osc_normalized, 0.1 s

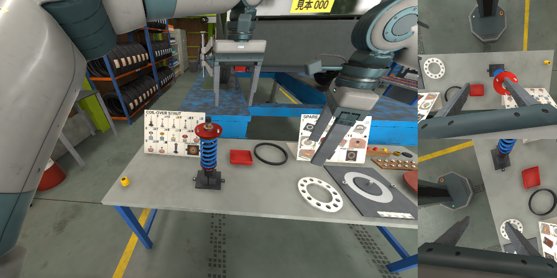R 437 -296 419, 0 0 -100, 88 -47 0, 101. L 587 -82 492, 0 0 -100, -3 100 0, 98. Base. Head 0 36. Camera 143 -3 663, 81 0 -59, 0 -100 0

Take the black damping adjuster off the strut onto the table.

[-0.002, 0.000, 0.000, 0.000, 0.001, -0.312, -0.17, 0.029, 0.041, -0.027, 0.001, 0.001, 0.106, -0.10, 0.000, 0.000, 0.000, 0.000, 0.000]
